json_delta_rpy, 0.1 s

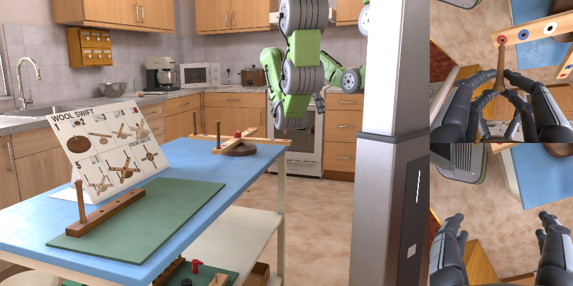R 454 -265 978, 1 3 -100, 97 23 2, 126, tips 18 -74 147, 18 74 147, -18 74 147, -18 -74 147. L 420 -110 990, 12 -47 -87, 97 25 0, 8, tips 18 10 147, 18 -14 146, -18 -7 146, -18 3 146. Base. Camera -626 1009 1209, 80 -56 -22, -58 -81 -3

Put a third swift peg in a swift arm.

{"left": {"grip": 0.00}}
